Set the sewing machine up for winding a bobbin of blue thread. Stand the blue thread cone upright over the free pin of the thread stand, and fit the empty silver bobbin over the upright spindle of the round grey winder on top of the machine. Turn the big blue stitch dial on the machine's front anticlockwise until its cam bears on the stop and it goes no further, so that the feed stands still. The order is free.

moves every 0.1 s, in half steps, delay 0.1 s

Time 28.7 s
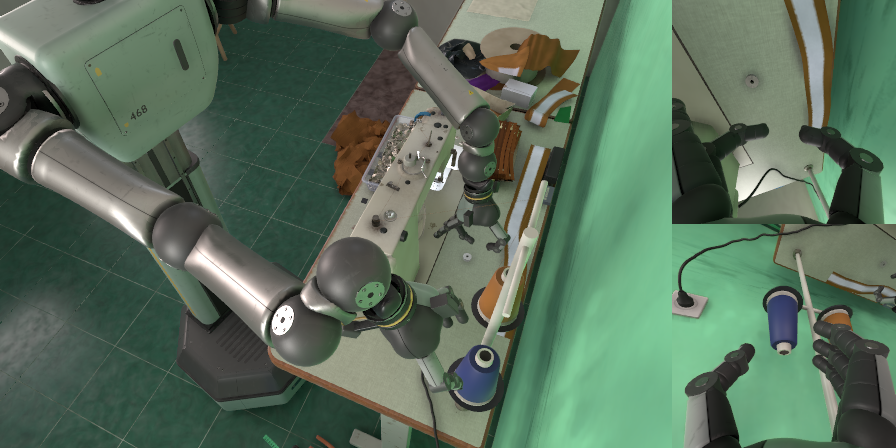C553 R531658314550587499502500600068t500456645i523541647m500542646r477542647e440638353 L573745415514597480564476427031t500525629i523397629m500476631r477397629e525642483

L482546518534582482500e496496441
L482544518531578486500
L481542519528572490500
L484532517523560492500
L487522514518546495500
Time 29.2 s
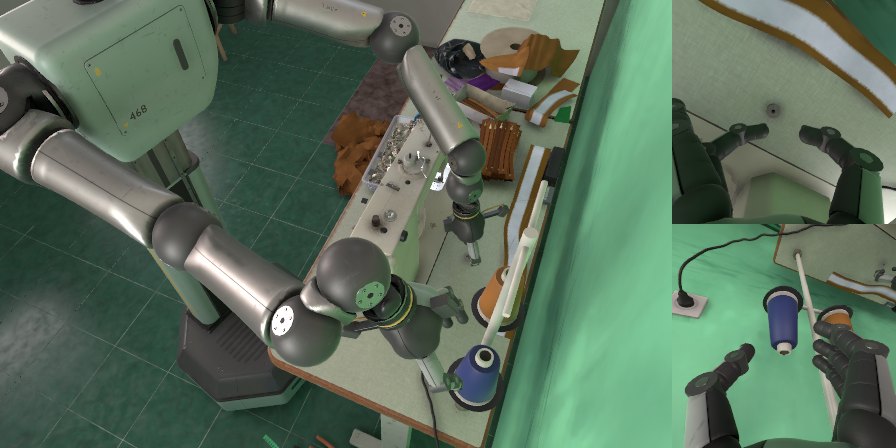C553 R531658314550587499502500600068t500456645i523541647m500542646r477542647e440638353 L570758420517599496499496400031t500525629i523397629m500476631r477397629e524642472

L489516510514534497500
L491508505508520498500
L494502501
hold
hold
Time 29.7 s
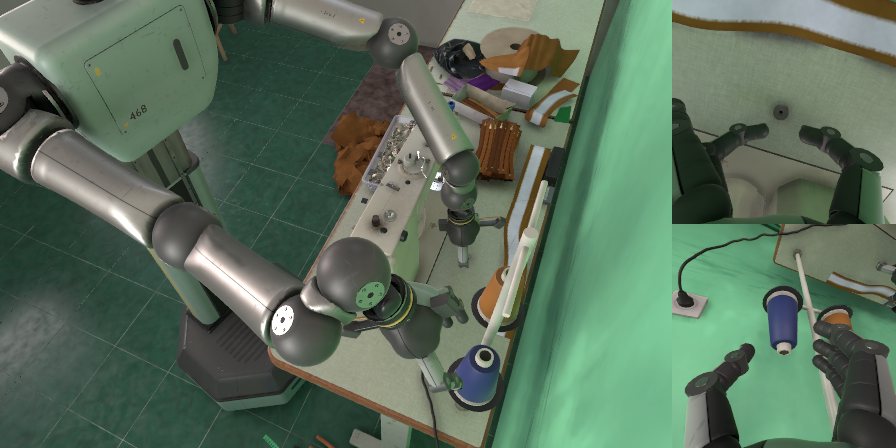C553 R531658314550587499502500600068t500456645i523541647m500542646r477542647e440638353 L569760422518598500482503402031t500525629i523397629m500476631r477397629e523642470

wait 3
R492496502 L494496501
R489494501 L493496499
R490496503
hold
hold
